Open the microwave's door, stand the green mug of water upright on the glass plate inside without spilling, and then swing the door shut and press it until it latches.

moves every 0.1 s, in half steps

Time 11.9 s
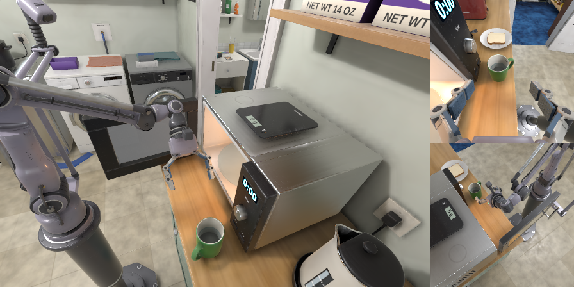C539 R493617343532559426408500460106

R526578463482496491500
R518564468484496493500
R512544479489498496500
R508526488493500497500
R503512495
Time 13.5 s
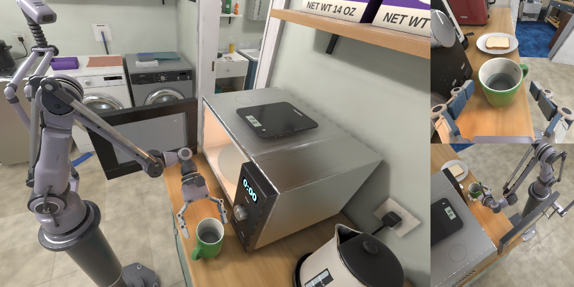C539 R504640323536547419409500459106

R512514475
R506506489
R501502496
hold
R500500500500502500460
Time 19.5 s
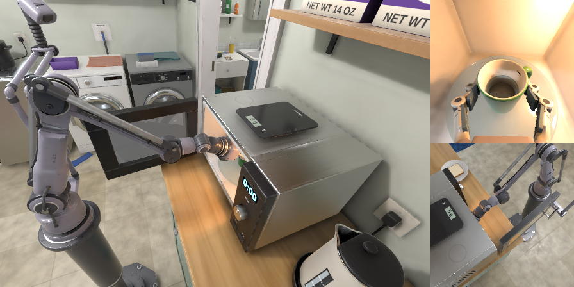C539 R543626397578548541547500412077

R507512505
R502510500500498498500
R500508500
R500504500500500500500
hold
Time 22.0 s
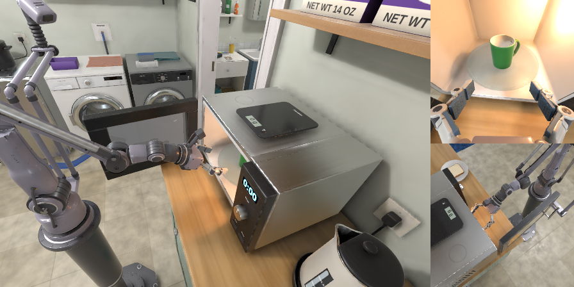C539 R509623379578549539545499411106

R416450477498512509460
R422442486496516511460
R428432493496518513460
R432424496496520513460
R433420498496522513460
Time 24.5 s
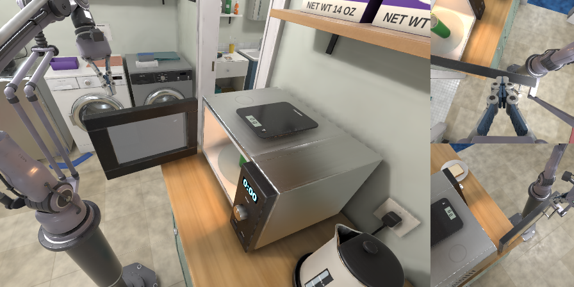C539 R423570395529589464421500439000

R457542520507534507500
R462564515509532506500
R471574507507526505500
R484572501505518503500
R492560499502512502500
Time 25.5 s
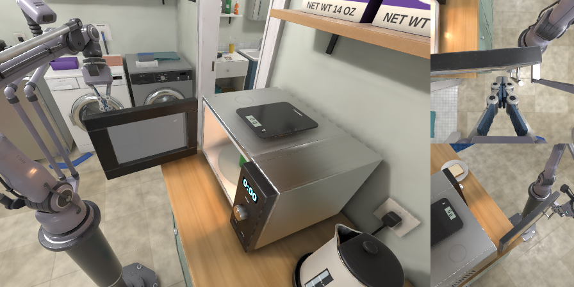C539 R415591397515592464408500461000

hold
R505500493
R511500482
R518500466500494498500
R526500452498486498500
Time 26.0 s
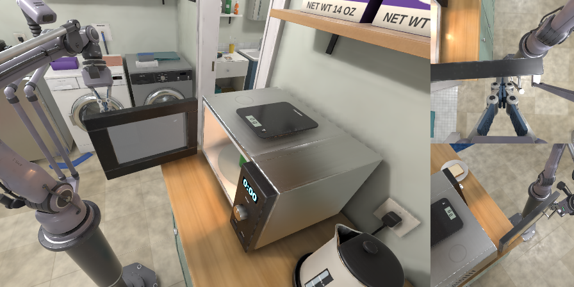C539 R417591393516592464409500460000

R534500441493476497500
R539500436493468497500
R545500435493464495500
R549500436493464495500
R554500439495464495500
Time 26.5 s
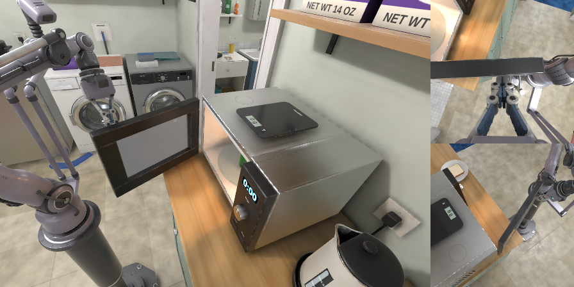C539 R428591376529589465424500436000

R556498441495464495500
R563498444495464493500
R567500447497464494500
R572500450497464494500
R575500454497464494500
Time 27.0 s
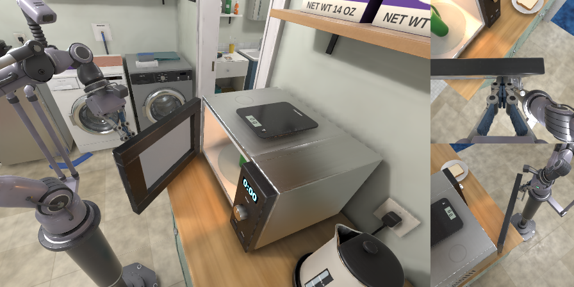C539 R448592360544587476452500412000

R580498459497464494500
R584498462499464494500
R589500467499464494500
R591500473499464494500
R594498480499464496500
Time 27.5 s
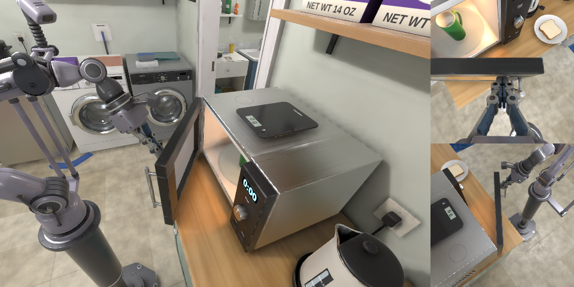C539 R471592351552585491484500401000

R595498484499464496500
R592498491499466494500
R583500497499470494500
R574500503501474496500
R564500504502478498500
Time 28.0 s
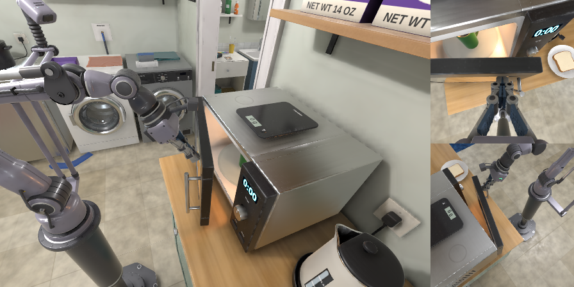C539 R493591350555583507512500401000

R554500506500480498500
R546500508500482498500
R540500509500484498500
R536500508500488498500
R530500507500490500500
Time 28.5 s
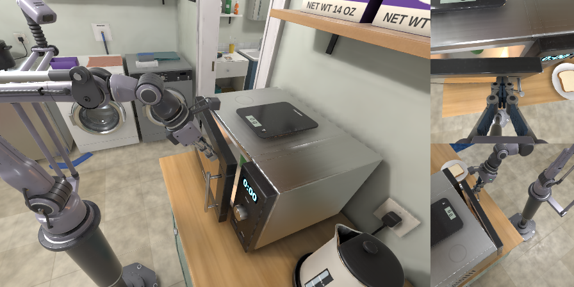C539 R505591352555583515526500404000

R526500507500490500500
R523500506500492498500
R521500506502492498500
R520500507502494500500
R520500507500496500500
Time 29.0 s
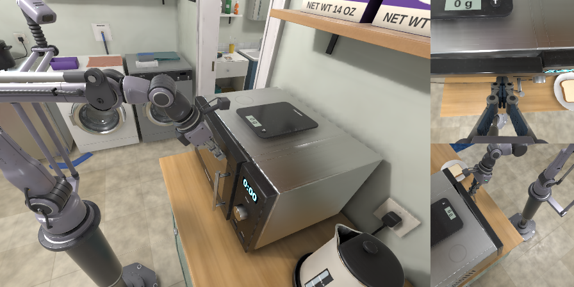C539 R509591354553583519534500406000

R520500507500496498500
R518500507
R513500504
R511500504
hold
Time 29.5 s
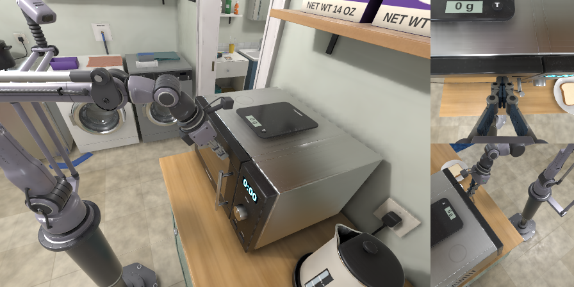C539 R511591354552583520536500407000

hold
R502496502
R493488497
R472478489500502500500
R452468483498502502540
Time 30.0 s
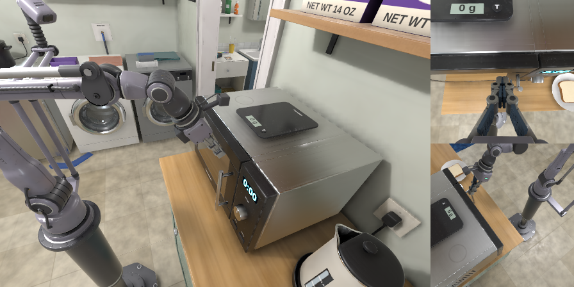C539 R509589353553583519535500406000

R439462479499500504540
R432458476499500504540
R437460477499500504540
R445466480499500504540
R461476485498500502540
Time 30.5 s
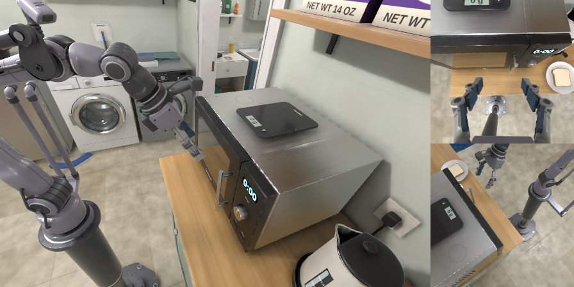C539 R491578347550585518535500406091

R476486490500500502528
R489494496
R496498499500500500500
hold
hold
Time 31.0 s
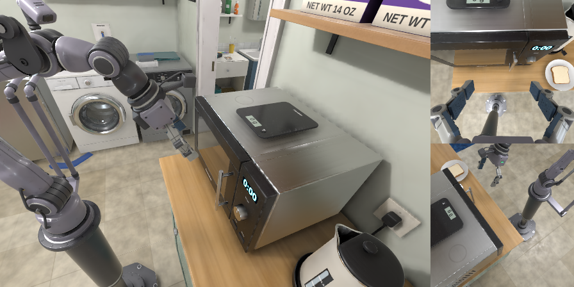C539 R488577346549585518535500406106

hold
hold
hold
hold
hold
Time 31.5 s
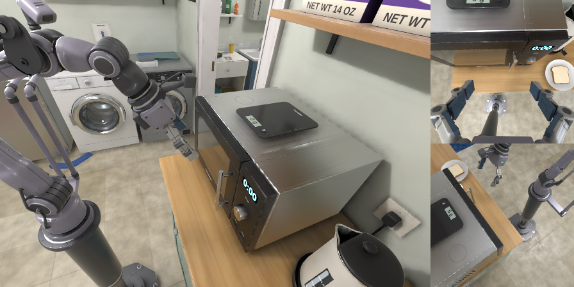C539 R489577346549585518535500406106

hold
hold
hold
hold
hold
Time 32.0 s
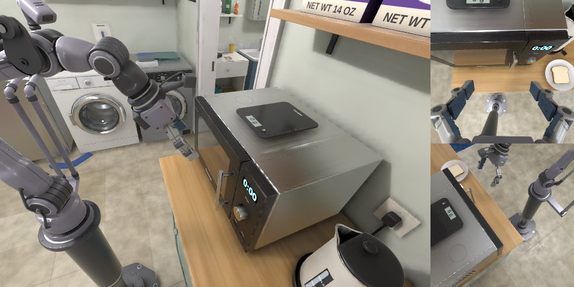C539 R489577346549585518535500406106

hold
hold
hold
hold
hold
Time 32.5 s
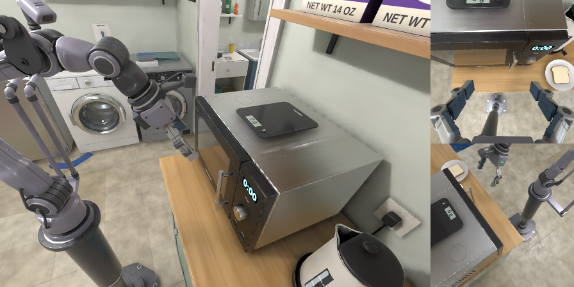C539 R489577346549585518535500406106

done
